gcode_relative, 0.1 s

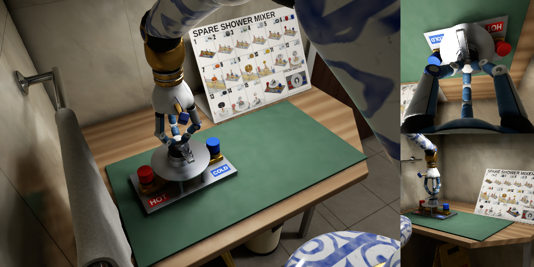R 556 126 145, 1 0 -100, 64 77 1, 16, tips 0 -16 145, 14 8 145, -14 8 146. Camera 76 300 566, 69 -34 -64, -48 -87 -6

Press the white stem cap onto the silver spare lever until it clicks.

G91 G1 X0.0 Y0.0 Z2.6 A0.0 B0.0 C0.0 S1.1
